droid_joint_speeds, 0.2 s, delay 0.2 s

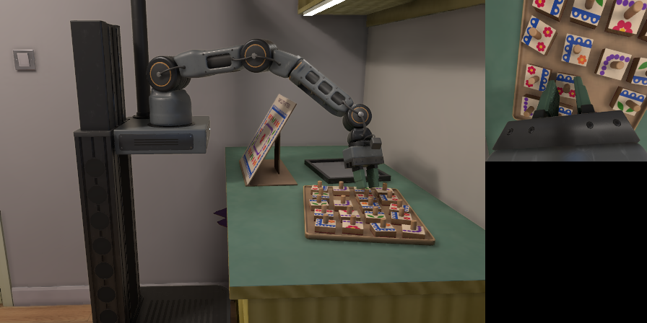R joints 22 73 54 -30 42 74, 634 -301 62, 10 -40 -91, -97 -25 1, 28. Torso joints 587. Base. Camera 247 -1405 406, 4 97 -24, 100 -4 0

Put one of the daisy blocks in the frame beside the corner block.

[0.02, 0.05, -0.04, 0.06, -0.02, -0.05, 0.70, 0.000, 0.000, 0.000, 0.00]
